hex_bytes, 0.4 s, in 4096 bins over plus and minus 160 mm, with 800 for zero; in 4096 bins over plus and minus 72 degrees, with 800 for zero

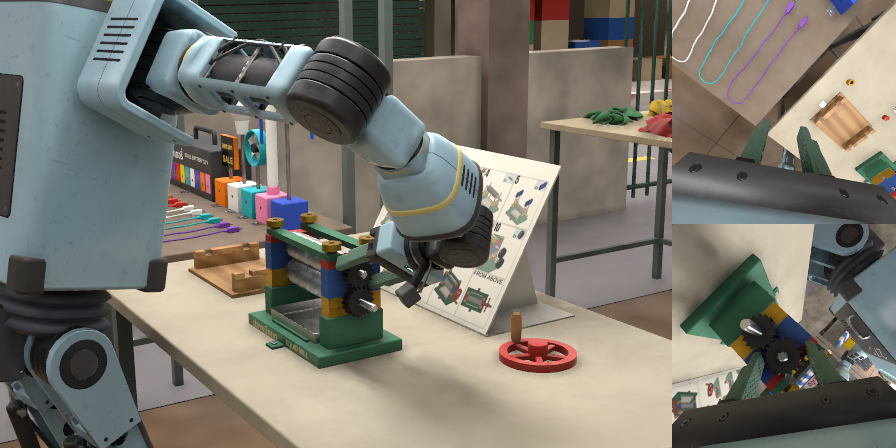R 29 404 1416, -67 41 62, -72 -56 -41, 57. L -376 225 2084, 0 100 0, 86 0 -52, 38. Base. Camera 544, 0 23 97, 100 2 0

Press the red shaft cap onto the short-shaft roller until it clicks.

8278037618008008007A2800800800800800800A7A800800800
